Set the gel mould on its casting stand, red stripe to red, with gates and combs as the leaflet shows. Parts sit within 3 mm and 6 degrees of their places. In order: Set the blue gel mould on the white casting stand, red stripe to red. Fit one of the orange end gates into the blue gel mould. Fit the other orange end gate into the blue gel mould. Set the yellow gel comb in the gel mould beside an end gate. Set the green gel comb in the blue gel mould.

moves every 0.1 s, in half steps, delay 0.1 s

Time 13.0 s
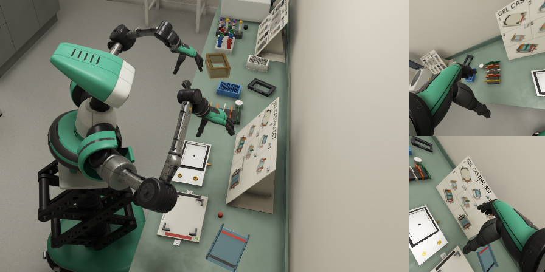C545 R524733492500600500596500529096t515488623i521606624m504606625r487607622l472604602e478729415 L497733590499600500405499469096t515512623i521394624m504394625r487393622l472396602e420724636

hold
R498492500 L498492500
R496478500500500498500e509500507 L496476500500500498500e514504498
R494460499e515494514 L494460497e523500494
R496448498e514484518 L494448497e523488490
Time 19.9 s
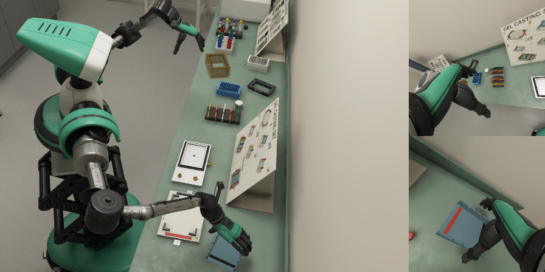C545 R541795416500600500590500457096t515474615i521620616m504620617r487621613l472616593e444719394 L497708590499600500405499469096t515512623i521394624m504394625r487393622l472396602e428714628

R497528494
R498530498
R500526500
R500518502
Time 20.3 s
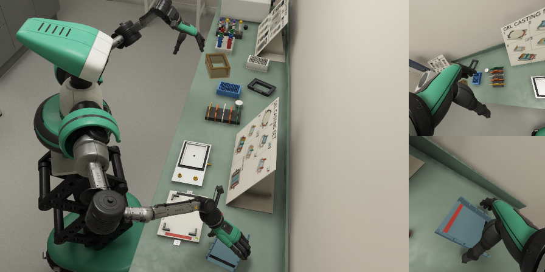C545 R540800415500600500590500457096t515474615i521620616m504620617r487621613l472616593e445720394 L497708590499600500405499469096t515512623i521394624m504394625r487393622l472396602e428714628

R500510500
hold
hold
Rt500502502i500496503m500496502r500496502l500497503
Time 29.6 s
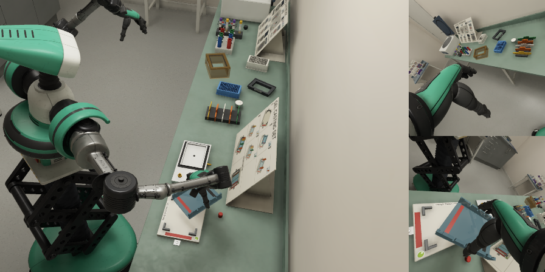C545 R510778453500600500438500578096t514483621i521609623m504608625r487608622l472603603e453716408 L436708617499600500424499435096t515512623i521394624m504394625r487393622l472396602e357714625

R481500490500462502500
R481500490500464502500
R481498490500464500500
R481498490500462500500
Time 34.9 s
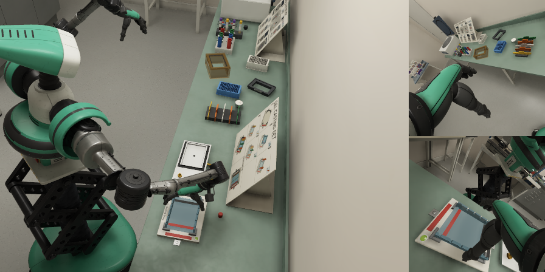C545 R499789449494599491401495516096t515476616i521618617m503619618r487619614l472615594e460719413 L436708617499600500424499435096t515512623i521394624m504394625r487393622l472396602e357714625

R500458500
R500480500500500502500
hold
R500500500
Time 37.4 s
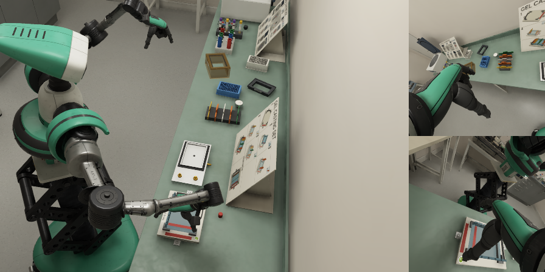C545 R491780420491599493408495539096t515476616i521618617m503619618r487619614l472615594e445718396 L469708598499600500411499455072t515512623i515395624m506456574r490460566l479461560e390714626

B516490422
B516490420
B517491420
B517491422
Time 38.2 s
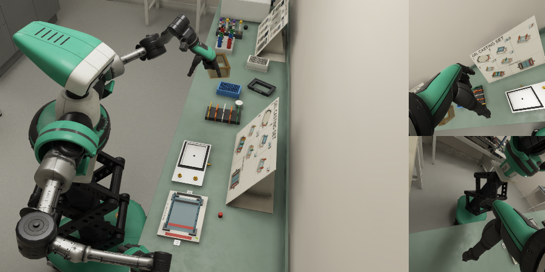C545 R457780375489599498435494576096t515476616i521618617m504619618r487619614l472615594e405718373 L516708544499600501400499499072t515512623i515395624m506456574r490460566l479461560e458714603

B510494449
B509495459
B507497469
B505498479
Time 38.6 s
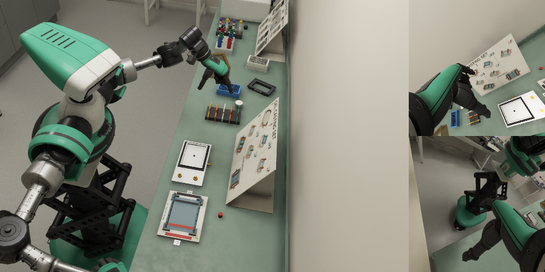C545 R442780364489599500447494585096t515476616i521618617m504619618r487619614l472615594e389718370 L525708523499600501401499514072t515512623i515395624m506456574r490460566l479461560e478714589

B502499489
hold
hold
hold
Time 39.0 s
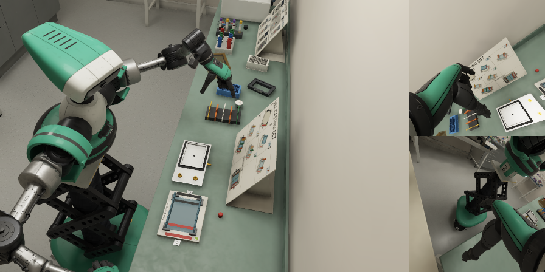C545 R439780362489599500449494586096t515476616i521618617m504619618r487619614l472615594e385718370 L527708519499600501401499517072t515512623i515395624m506456574r490460566l479461560e483714584

hold
hold
hold
R500498502 L500500502i500502501
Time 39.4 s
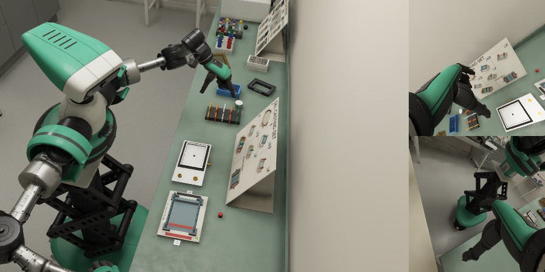C545 R439780362489599500449494586096t515476616i521618617m504619618r487619614l472615594e385718370 L527708519499600501401499517072t515512623i515395624m506456574r490460566l479461560e483714585

R505492507500506500500 L501510512498494500500t500494502i500512502e490496517
R515484512500514500500 L501522524498484498500t500489501i500517501e480496534
R524472521498524498500 L504538539496476498500t500489501i500513500e468496551
R531464527498532498500 L505550549494470497500t500489500i500510500e464506554
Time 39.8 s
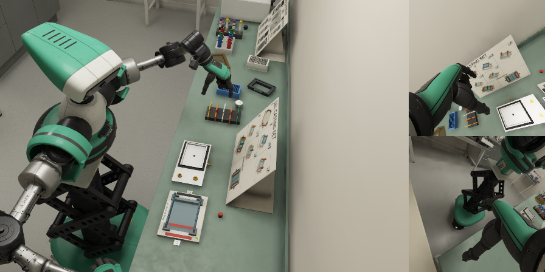C545 R441778364489599501456495589096t515476616i521618617m504619618r487619614l472615594e385718370 L527712522500600500400500509056t515504625i515410625m506456574r490460566l479461560e480714588

R537460532500536498500 L504556555494464495500t500489500e464518551
R537460532500536498500 L506558557494464495500t500489500i500506500
R537462530498536498500 L506558557494464497500t500497500i500504500l500500499
R537462530498536498500 L506558557494464497500t501483498i502520497m500500498r500500498l500500498
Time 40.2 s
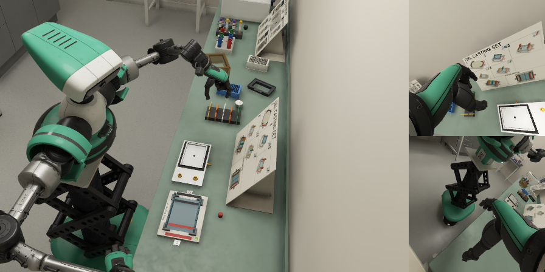C545 R449769371491600502480496598096t515476616i521618617m504619618r487619614l472615594e385717370 L528724534504600496402503483039t515491625i515418625m506456574r490460566l479460560e473717599

R537460532500536498500 L506558557494462495500t500498500i500501500m500501500r500501500l500501500
R537460532500536498500 L506558557494462495500t500496500i500501500m500501500r500500501
R537460532500536498500 L506558555494464497500t499505500i499490501m500500501r500500501l500500501
R537460532500536498500 L504558555494464497500
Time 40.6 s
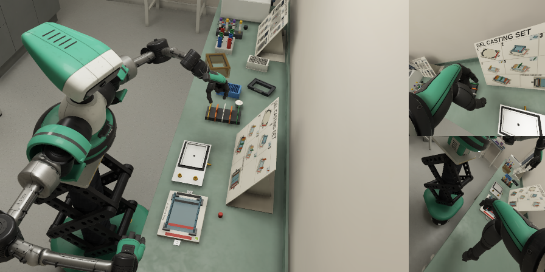C545 R457761378493600504508497600096t515476616i521618617m504619618r487619614l472615594e384716370 L530737546509599493410505456029t515485624i515424625m506457574r490460566l479461560e465722607

R537460530498536498500 L504558557494464497500
R537462532498536498500 L506558557496464496500i500499500
R537460532498536498500 L506558555496464496500
R537460532500538498500 L506558555494462497500
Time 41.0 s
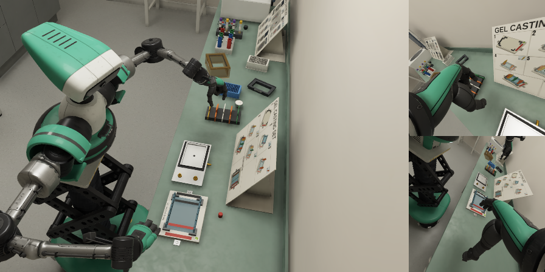C545 R466752385495600505534498594096t515476616i521618617m504619618r487619614l472615594e383716370 L531750558514599492426505433035t515487624i515419625m506457574r490460566l478461560e458724612

R537462532500538498500 L506558557494462497500
R535460532498536498500 L506558555494464495500
R535460532498536498500 L506558555494464495500
R537460532498536498500 L506560555494464495500
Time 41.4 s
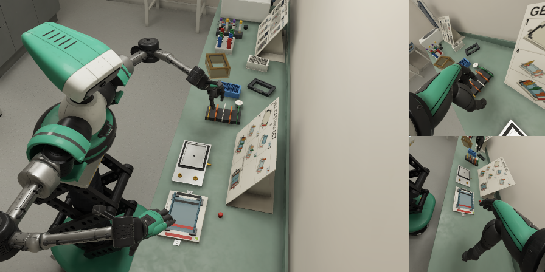C545 R474743391497600505559498581096t515476616i521618617m504619618r487619614l472615594e383715370 L532762570519598492447504415035t515487624i515419625m506457574r490460566l478461560e453726615

R537460532498536500500 L506558557494462497500
R535460532500536500500 L506558557494464497500
R535460530500536500500 L508560561496468498500
R537460532498536500500 L509560567496472496500
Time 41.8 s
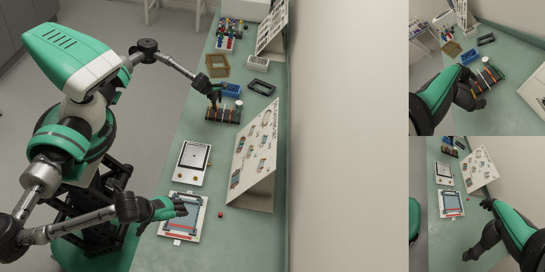C545 R482735398498600505578498562096t515476616i521618617m504619618r487619614l472615594e387716369 L534775583523597494472501404035t515488624i515419625m506457574r490460566l478461560e450728616

R537462532498536500500 L510554572498482498500
R535460532498538498500 L512548572
R535460532498538498500 L510536557500498500500
R535460532498536500500 L506522541
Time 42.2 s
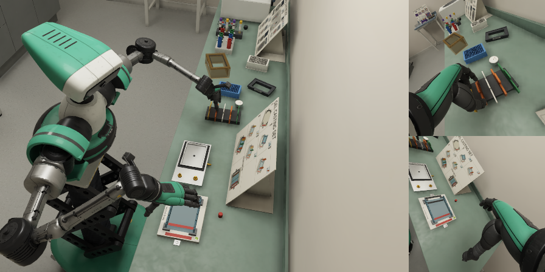C545 R490726405500600503592499538096t515476616i521618617m504619618r487619614l472615594e397718368 L536787598525597496483500402035t515487624i515419625m506457574r490460566l478461560e447728617

R537460532498536500500 L504510521
R537460532498536500500e575492510
R537462532498536500500e577484516
R535460532498536500500e574480520
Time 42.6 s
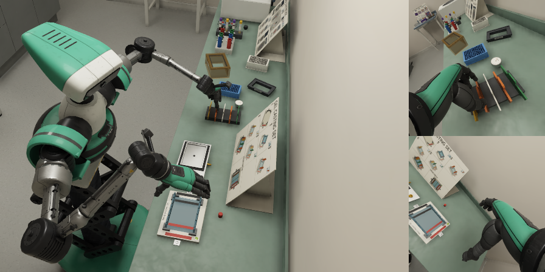C545 R498718412500600502599500512096t515476616i521618617m504619618r487619614l472615594e413718370 L537789602525597496483500401035t515488624i515419625m506457574r490460566l478461560e446728618

R533462530498534500500
R531466527498532500500
R524474521500524500500
R517482514500516500500
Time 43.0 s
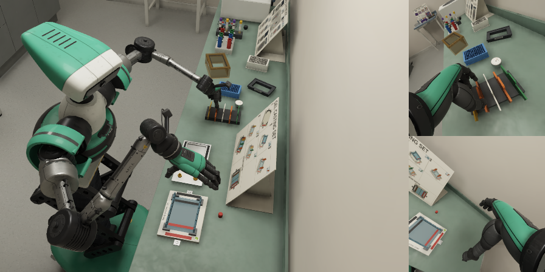C545 R505710418500600501599500487096t515476616i521618616m504619618r487619614l472615594e428713375 L537789602525597496483500401035t515488624i515419625m506457574r490460566l478461560e446728618

R507490507498508500500
hold
hold
hold
hold
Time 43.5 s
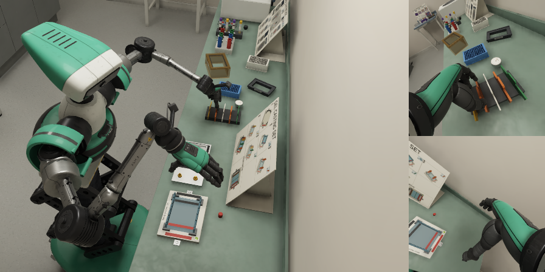C545 R506708419500600500598500482096t515476616i521618617m504619618r487619614l472615594e432711377 L537789602525597496483500401035t515488624i515419625m506457574r490460566l478461560e446728618

L496504502
L494506501
L492508501
L492508503
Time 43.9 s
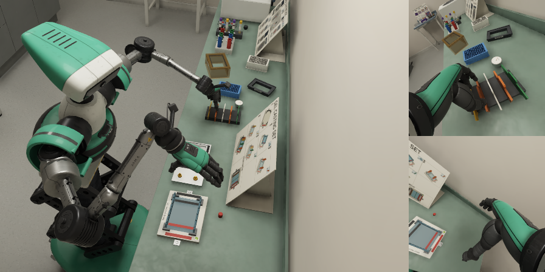C545 R506708419500600500598500482096t515476616i521618617m504619618r487619614l472615594e432711377 L536790602525597496483500401035t515488624i515419625m506457574r490460566l478461560e445728618

L494508503
L496508502
L498510500
L500510500
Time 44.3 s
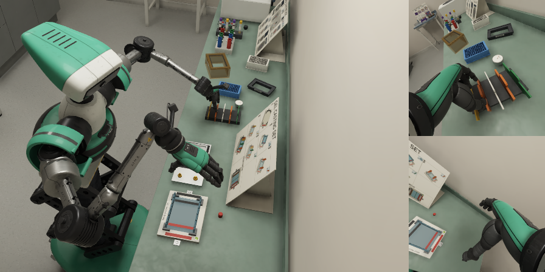C545 R506708419500600500598500482096t515476616i521618616m504619618r487619614l472615594e432711377 L535792603525597496483500401035t515488624i515419625m506457574r490460566l478461560e444728619

L500510500
L500510500
L500510500t500496500i500504500
L500508500t500495500m500500499r500500499l501500499
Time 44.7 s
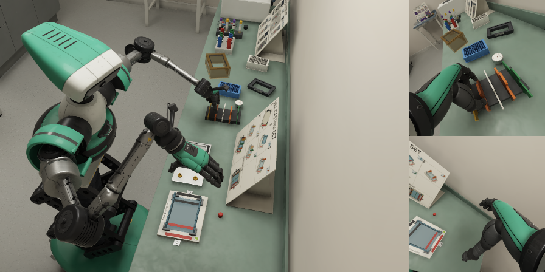C545 R506708419500600500598500482096t515476616i521618617m504619618r487619614l472615594e432711377 L535794603525597496483500401035t515487624i515419625m506457574r490460566l478461560e445728618

L500506500t500498500i500501500m500499500r500499500l501500500
Lt500498500i500502500m500499500
Lt500496500i500505500m500500498r500500498l500500498
Lt500499500i500502500m500501500r500501500l500501500
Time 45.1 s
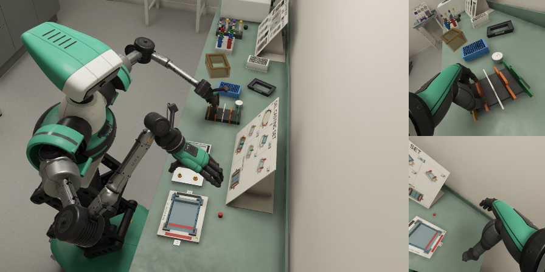C545 R506708419500600500598500482096t515476616i521618617m504619618r487619614l472615594e432711377 L535795603525597496483500401029t515483624i515423626m506456574r490459566l479461560e445729618

Lt500496500i500504500m500501499r500500499l500500499
Li500504500m500500501r500500501l500500501
Lt500496500i500505500
Lt500496500i500505500
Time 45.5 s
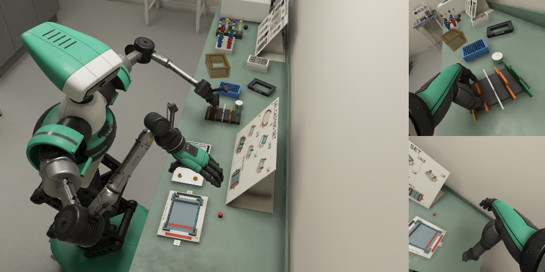C545 R506708419500600500598500482096t515476616i521618616m504619618r487619614l472615594e432711377 L535795603525597496483500401022t515480624i515428626m506457573r490460566l479461559e445729618

Lt500499500i500502499
L498500500t500497500i500505499m500500499r500499498l500500499
Lm500500497r500500497l500500497
Lt500495499r500500497
Lm500500497r500500497l501499498
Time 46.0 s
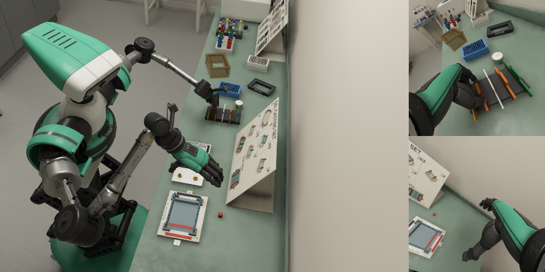C545 R506708419500600500598500482096t515476616i521618616m504619618r487619614l472615594e432711377 L535795603525597496483500401021t515479625i515429625m506457572r490460564l478461558e445729618

Lm500500497l501499498
L500498500r500499498
L500482496
L499464490
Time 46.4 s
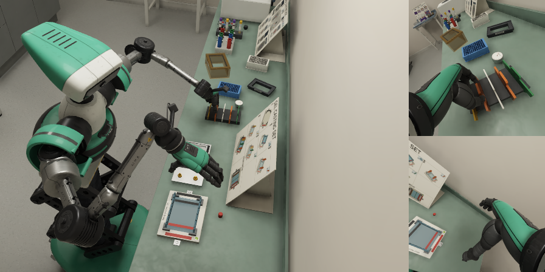C545 R506708419500600500598500482096t515476616i521618617m504619618r487619614l472615594e432711377 L535795603525597496483500401021t515479624i515429625m506456569r490459561l479460555e445729618

L496444481
L493430469
L493422451500504500500
L495428433500510500500
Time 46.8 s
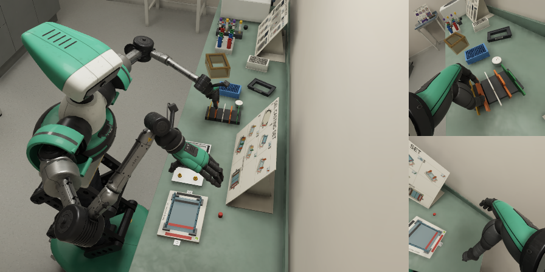C545 R506708419500600500598500482096t515476616i521618617m504619618r487619614l472615594e432711377 L534784599525597496483500401021t515479624i515429625m506457568r490459561l479460555e445727619

R500500500 L499452417500520500500
L502478404500530500500e530504487
L505492398500536500500e534510482
L505494398500536500500e534518480
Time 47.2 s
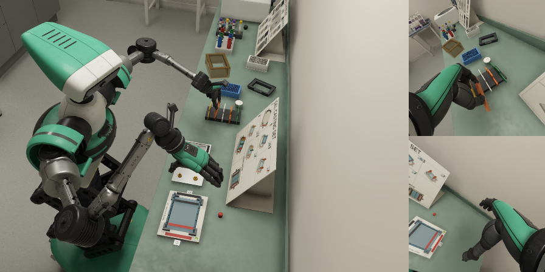C545 R506708419500600500598500482096t515476616i521618617m504619618r487619614l472615594e433711377 L534774581525597492469500405021t515479624i515429625m506457568r490459561l479460555e450727616

L501498400498536500500e532516479
L495498401498536500500
L487498400500536500500
L482496402500536500500
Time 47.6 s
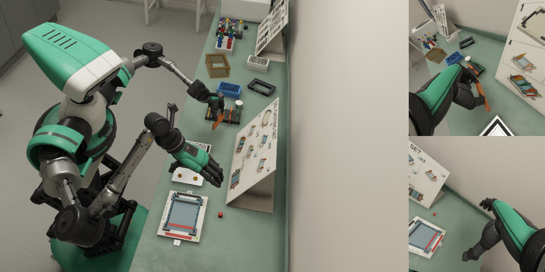C545 R506709419500600500598500482096t515476616i521618617m504619618r487619614l472615594e433712377 L534773559521597486445500417021t515479624i515429625m506457568r490459561l479460555e457731612

L474496405500538500500
L468496406498538500500
L464498406498536500500e527508475
L462498405498536500500e529508471
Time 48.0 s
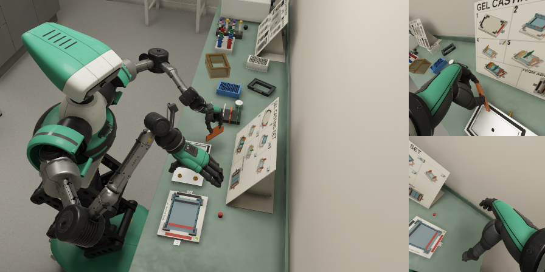C545 R506708419500600500598500482096t515476616i521618617m504619618r487619614l472615594e433711377 L529772538517597481424500435021t515479624i515429625m506457568r490459561l479460555e463735606

L460496405500536500500e532510467
L460498405500536500500e534514461
L462496405500536500500e535514457
L462496405498536500500e533514455
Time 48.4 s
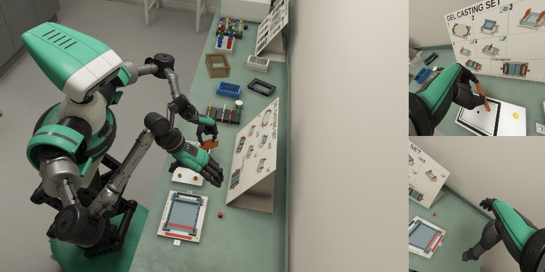C545 R506708419500600500598500482096t515476616i521618617m504619618r487619614l472615594e433711377 L520772517511597477409500458021t515479624i515429625m506457568r490459561l479460555e470737599

L460496405498536500500e533512451
L460498407500536500500e532510447
L462496405500536500500e532508443
L462496405498536500500
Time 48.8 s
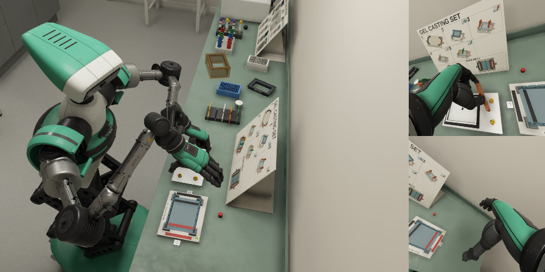C545 R506708419500600500598500482096t515476616i521618617m504619618r487619614l472615594e433711377 L512772496504597475401500483021t515479624i515429625m506457568r490459561l479460555e478740588

L460500405498536500500
L461502409500536500500
L469524428500528500500
L481546452498516500500e503518472
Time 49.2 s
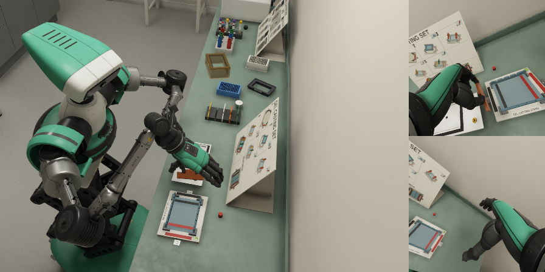C545 R506708419500600500598500482096t515476616i521618616m504619618r487619614l472615594e433711377 L504772475497597475401500511021t515479624i515429625m506457568r490459561l479460555e484742574

L491550475
L497540492
L498524500
L500510502500500500500
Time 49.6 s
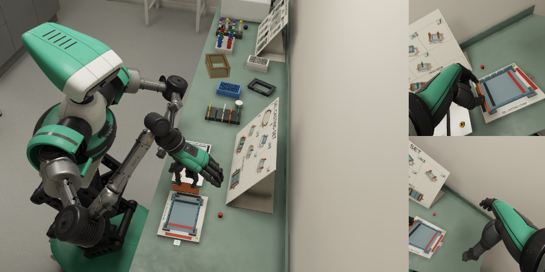C545 R506708419500600500598500482096t515476616i521618616m504619618r487619614l472615594e433711377 L501781468495597475402500518021t515479624i515429625m506457568r490459561l479460555e484746570

L500500500
hold
hold
hold
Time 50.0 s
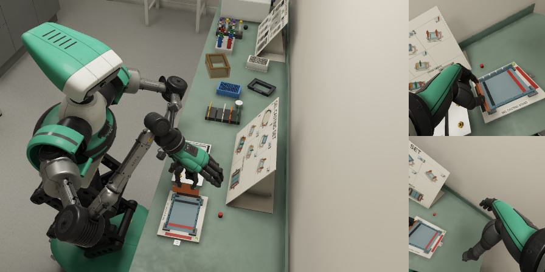C545 R506708419500600500598500482096t515476616i521618617m504619618r487619614l472615594e433711377 L501783468495597475402500518021t515479624i515429625m506457568r490459561l479460555e484746570

L500500500
L502502496
L505504494502500498500
L507504495
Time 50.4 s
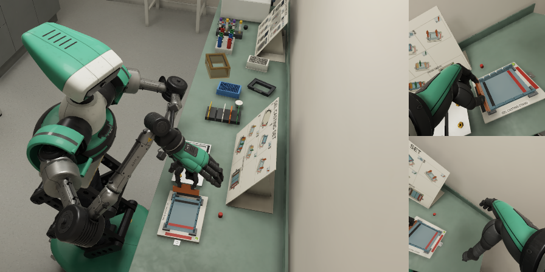C545 R506708419500600500598500482096t515476616i521618617m504619618r487619614l472615594e433711377 L501783468495597475402500518021t515479624i515429625m506457568r490459561l479460555e484747570

L506504497
L504504496502500500500
L502504496
L502504498
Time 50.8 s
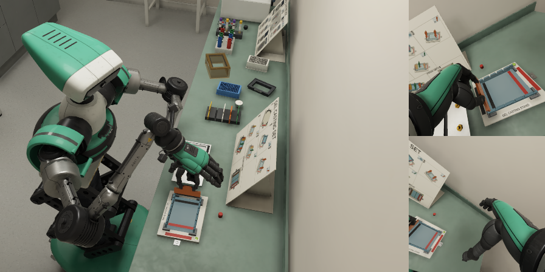C545 R506708419500600500598500482096t515476616i521618617m504619618r487619614l472615594e433711377 L503784467496597476402500518021t515479624i515429625m506457568r490459561l479460555e484747568

L500506500500500498500
L500506500
L500504500
L500504500
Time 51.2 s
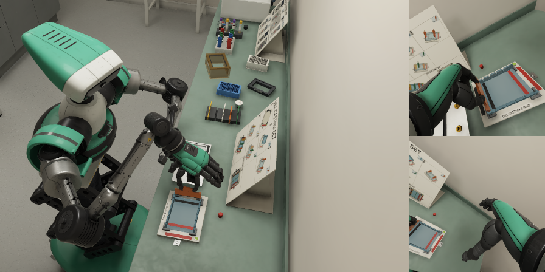C545 R506708419500600500598500482096t515476616i521618617m504619618r487619614l472615594e433711377 L503785467497597477402501518021t515479624i515429625m506457568r490459561l479460555e484747568

L500506500
L498508500
L498508500
L500508500
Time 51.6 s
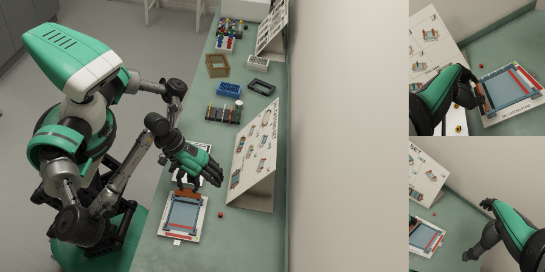C545 R506708419500600500598500482096t515476616i521618617m504619618r487619614l472615594e433711377 L503787467497597477402501518021t515479624i515429625m506457568r490459561l479460555e484748568

L502508500
L500508502
L498508502
L498508500
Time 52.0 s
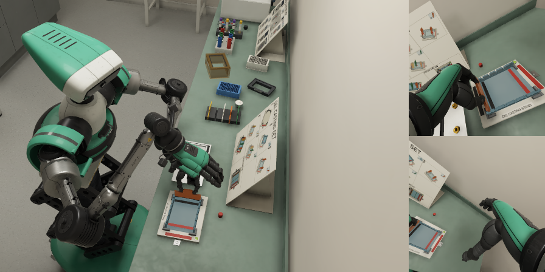C545 R506708419500600500598500482096t515476616i521618617m504619618r487619614l472615594e433711377 L503789467497597477402501518021t515479624i515429625m506457568r490459561l479460555e483749568

L500510500
L500510500
L500508500t499496499i501505499
L500508500
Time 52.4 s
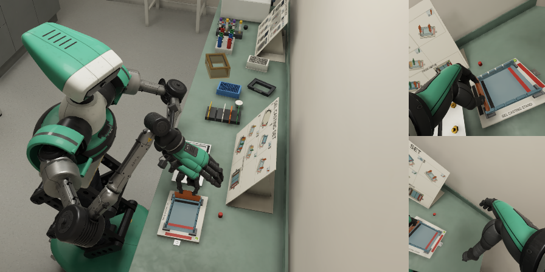C545 R506708419500600500598500482096t515476616i521618617m504619618r487619614l472615594e433711377 L503791467497597477402501518021t515479624i515429625m506457568r490459561l479460555e483750568

L500506500
hold
hold
Lt500496500i500503500
Lt500499500i500501500
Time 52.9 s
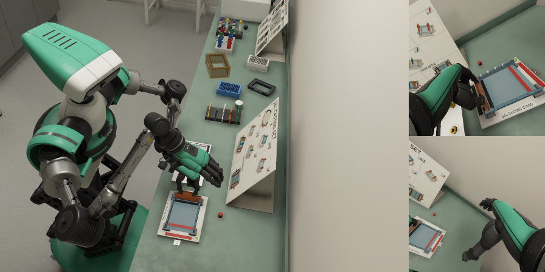C545 R506708419500600500598500482096t515476616i521618617m504619618r487619614l472615594e433711377 L503792467497597477402501518021t514479624i515430625m506457568r490459561l479460555e483750568

Lt500501500i500499500
hold
Lt500502500i500498500
Lt500503500i500498500
